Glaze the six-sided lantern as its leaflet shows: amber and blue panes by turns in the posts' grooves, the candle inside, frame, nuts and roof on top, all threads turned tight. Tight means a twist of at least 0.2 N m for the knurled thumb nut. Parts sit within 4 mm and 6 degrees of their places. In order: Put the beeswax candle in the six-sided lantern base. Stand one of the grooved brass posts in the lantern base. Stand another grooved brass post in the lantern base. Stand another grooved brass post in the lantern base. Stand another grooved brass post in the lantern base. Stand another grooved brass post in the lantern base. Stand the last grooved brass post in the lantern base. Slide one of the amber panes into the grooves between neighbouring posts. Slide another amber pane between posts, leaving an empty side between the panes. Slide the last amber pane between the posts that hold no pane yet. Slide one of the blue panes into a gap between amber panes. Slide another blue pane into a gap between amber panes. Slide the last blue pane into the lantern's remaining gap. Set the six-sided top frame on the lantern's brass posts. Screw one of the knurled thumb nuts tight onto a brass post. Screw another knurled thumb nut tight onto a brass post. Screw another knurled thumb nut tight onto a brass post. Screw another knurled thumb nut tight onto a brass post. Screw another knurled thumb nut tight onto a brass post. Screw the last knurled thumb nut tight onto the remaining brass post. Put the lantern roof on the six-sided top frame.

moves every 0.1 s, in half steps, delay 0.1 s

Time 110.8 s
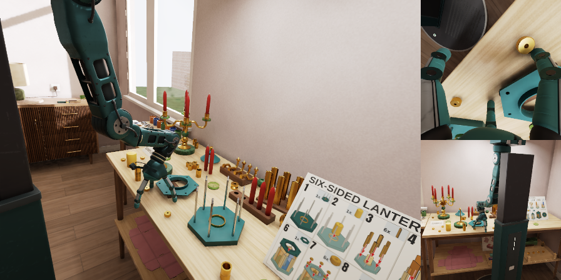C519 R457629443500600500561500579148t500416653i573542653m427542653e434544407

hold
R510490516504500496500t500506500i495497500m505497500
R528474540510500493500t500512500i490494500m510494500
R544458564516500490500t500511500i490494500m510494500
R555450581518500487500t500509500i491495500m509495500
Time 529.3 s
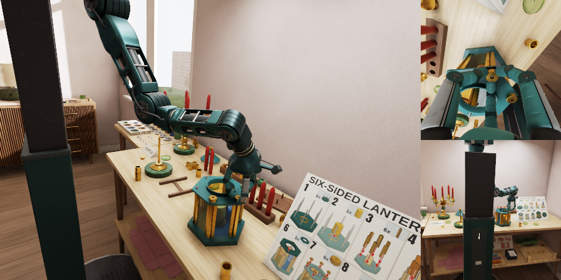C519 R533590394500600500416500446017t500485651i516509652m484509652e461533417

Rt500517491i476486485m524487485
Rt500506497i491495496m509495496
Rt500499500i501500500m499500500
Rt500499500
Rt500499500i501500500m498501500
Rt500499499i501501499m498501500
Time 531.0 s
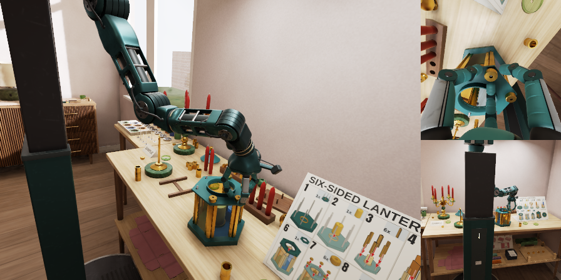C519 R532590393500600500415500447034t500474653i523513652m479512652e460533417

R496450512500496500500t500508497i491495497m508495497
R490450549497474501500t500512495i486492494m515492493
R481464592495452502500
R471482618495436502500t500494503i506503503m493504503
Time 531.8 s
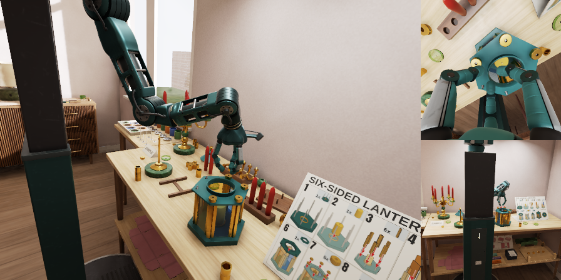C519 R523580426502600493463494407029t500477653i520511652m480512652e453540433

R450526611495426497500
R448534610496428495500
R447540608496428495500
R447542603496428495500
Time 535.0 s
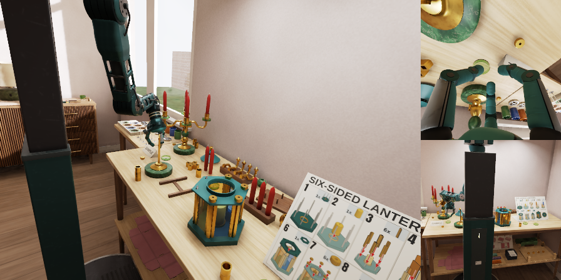C519 R436608534499599517429488569031t500476653i520512652m479512652e420541472

R436522509483430493500
R436530505485432494500
R442536503487438495500
R459542501490456497500
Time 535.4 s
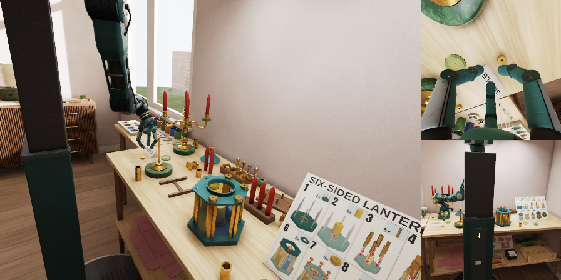C519 R422613535499600503404498527031t500476653i520512652m479512652e414540475

R478542499496476498500
R492528498500490500500
R498510499500498500500
hold
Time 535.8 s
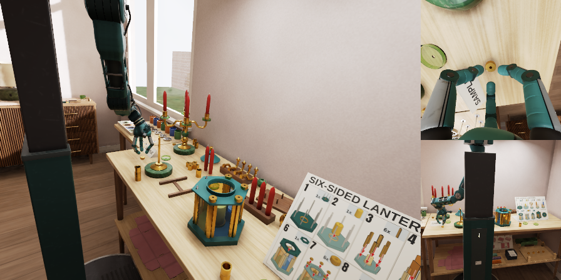C519 R418620535500600500401500510031t500476653i520512652m479512652e412539476

hold
hold
hold
R502500501
hold
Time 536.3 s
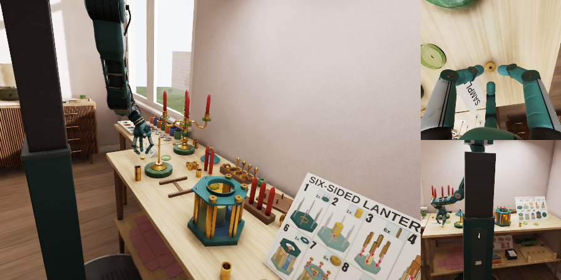C519 R418620535500600500401500511031t500476653i520512652m479512652e412539476

hold
hold
R500518500
R500538500
R500540500
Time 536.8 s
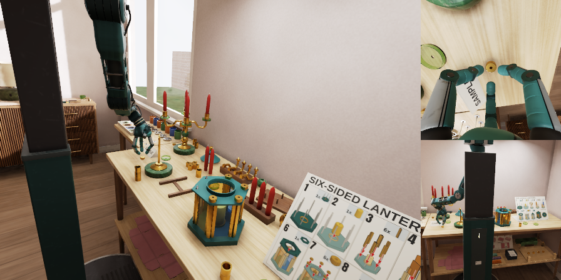C519 R418623535500600500401500511031t500476653i520512652m479512652e412538479

R500532500
R500518500
hold
hold
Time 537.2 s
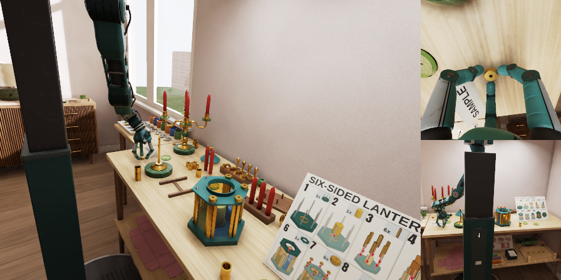C519 R418629535500600500401500511031t500476653i520512652m479512652e411536482

hold
Rt500503499i498499500m502499500
Rt500506499i493496500m507496500
Rt500505500i491495500m509495500
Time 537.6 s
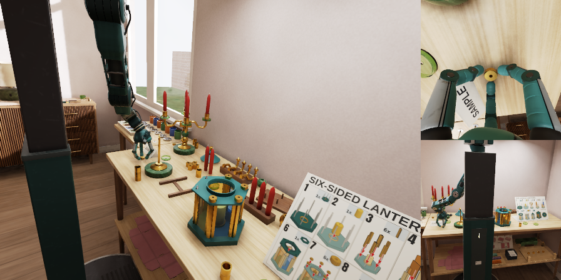C519 R418628535500600500401500511028t500478652i519511652m480512652e411536482

Rt500504500i496498500m504498500
Rt500501499i497498498
Rt500506496i491495494m508495495
Rt500509496i488493493m512493493
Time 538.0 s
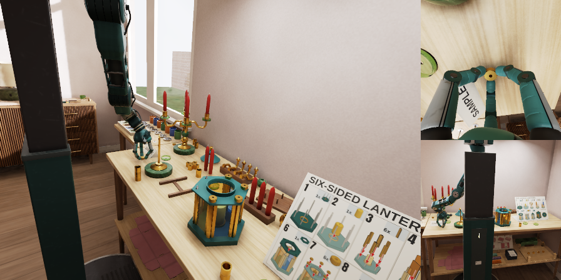C519 R418628535500600500401500511021t500480652i516509653m484509653e411536482

hold
R502496501m510494495
R500474500
R500450500
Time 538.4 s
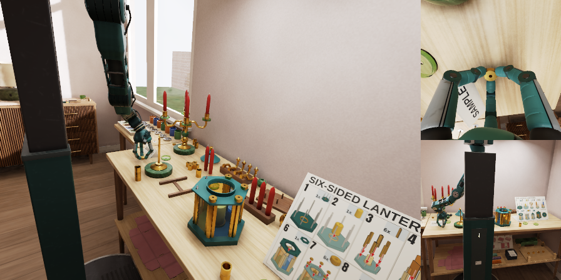C519 R418628535500600500401500511019t500481652i515509652m485509652e412537480

R500430500
R501420498t500509496i487492494m511493494
R501430498t500511495i486491492m513492493
R501450498t500512494i484490491m514491492
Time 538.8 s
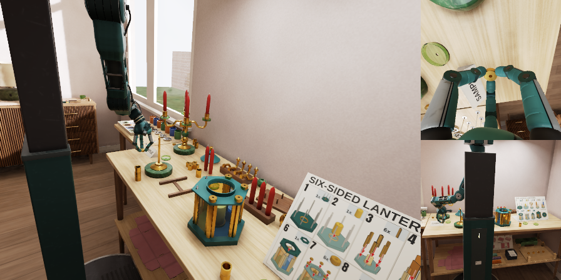C519 R418613535500600500401500511019t500481652i515509652m485509652e413541473

R500474500i485490491
Rt500508496i489493494m509494495
Ri489493494m509494495
Ri489493494
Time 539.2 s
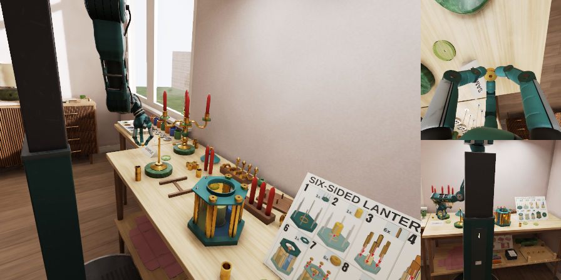C519 R418608535500600500401500511019t500481652i515509652m485509652e413541473

Ri490493494 B499500499
Ri490493494m509494495 B493500499
Ri490493494m509494495 B480500500
R496498498t500508497i490492495m509494495 B466500501
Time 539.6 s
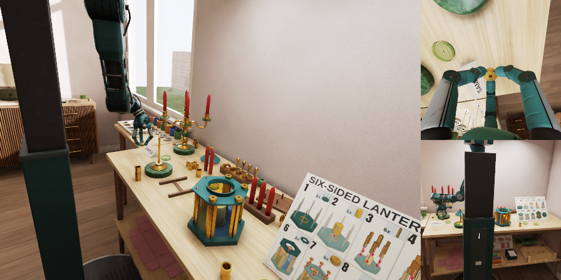C519 R416608534500600500401500511019t500481652i516509652m485509652e410541471

Ri490492495m509494495 B453500501
Ri490492495m509494495 B445500500
Ri490492494m509494495 B439500500
Ri490492494m509494495 B438500500
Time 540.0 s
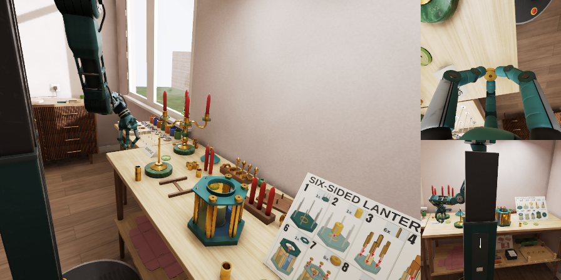C519 R397608520500600500401500511019t500481652i516509652m485509652e392541458

Ri490492494m509494495 B441500500
Ri490492494m509494495 B448500500
Ri490492494m509494495 B457500500
Ri490492494m509494495 B470500500
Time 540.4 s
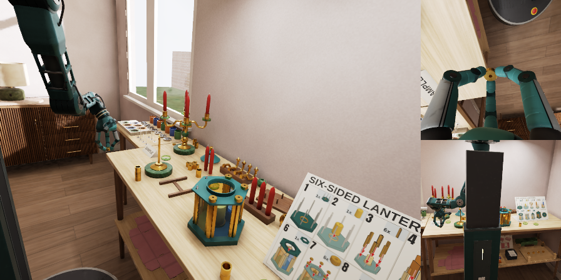C519 R378608507501600500401500511019t500481652i515509652m485509652e374541445

Ri490492495m509494495 B484500500
Ri490492495m509494495
Ri490492495m509494495
Ri490492494m509494495
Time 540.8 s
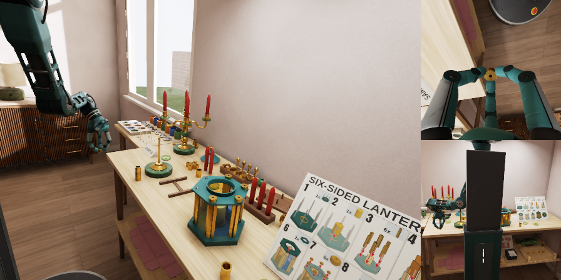C519 R375608505500600500401500511019t500481652i516509652m485509652e370541442

Ri490491494m509494495
Ri490491494m509494495
Ri490491494m509494495
Rt500509496i490491494m509494495
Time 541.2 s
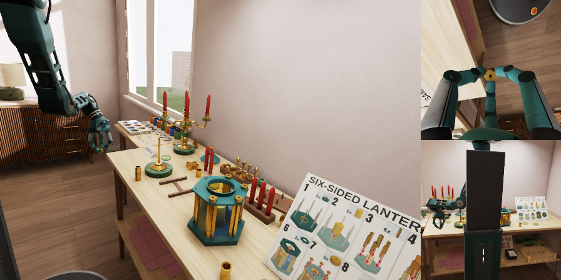C519 R375608504500600500401500511019t500481652i515509652m485509652e371541443

Ri490491494m509494495
Ri491491494m509494495
Ri491491494m509494495
R498492499i491491494m509494495
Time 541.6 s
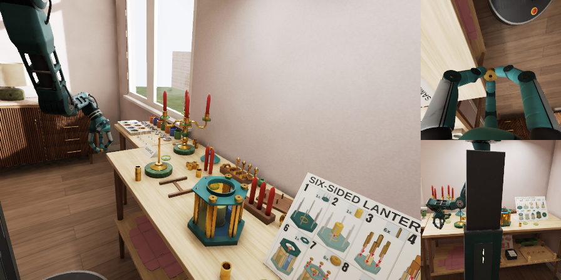C519 R376608505500600500401500511019t500481652i515509652m485509652e371541443

R499464497i491491494m508494495
R507432495i491491495m508494495
R531406485503498499500i491491495m508494495
R553398472504496500500t500510496i489490494m510492495
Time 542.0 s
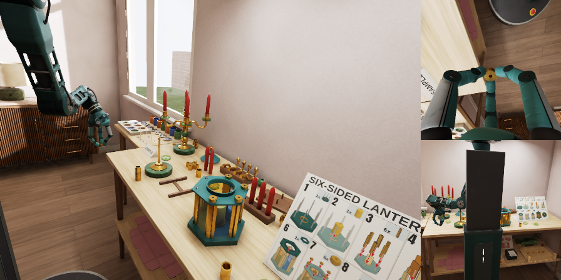C519 R378595504501600501401500510019t500481652i516509652m485509651e372542440

R577416448t500511495i487489493m512492494
R595444428501500498500t500512494i486488491m513491492
R601472413496504498500i486488491m513491492
R602488407493508501500i486488491m513491492
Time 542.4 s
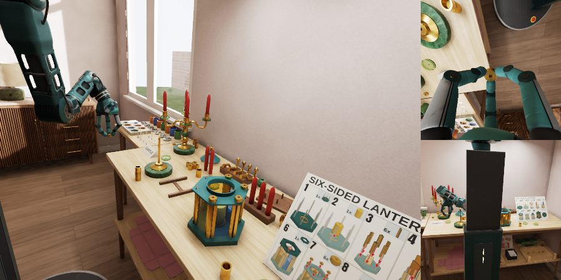C519 R396582490500600502401500510019t500482652i515509652m485508651e377545428

R603496408496508500500i486488491m513491493
R609500411498506499500i486488491m513491493
R610500413498506499500i486488491m513491493
R610500413498506499500i486488491m513491492
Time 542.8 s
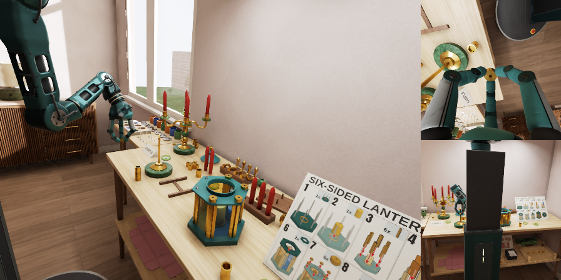C519 R419581471499600500401499516019t500482651i515509652m485508652e379547416

R610500413499506497500i486488491m513491492
R610498413499504497500i486488491m513491492
R610498413499504497500i486487491m513491493
R611498414499506497500i486487491m512491493
